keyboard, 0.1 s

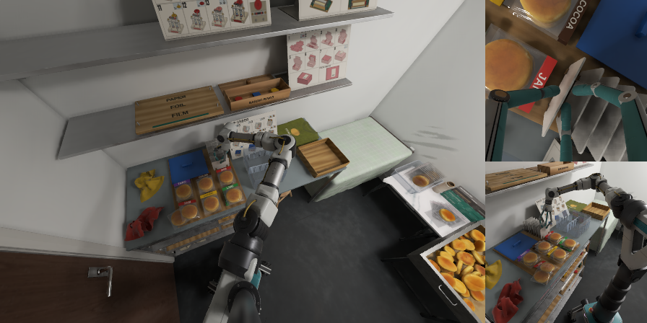R -166 982 657, -29 95 -11, -35 0 94, 21, tips 0 -17 199, 15 9 200, -15 9 200. Base. Head -68 56. Camera 1097, 0 84 55, 100 0 0

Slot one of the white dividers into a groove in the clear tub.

> f1 s1 x7 thumb 0 5 0 index -6 -3 0 middle 6 -3 0
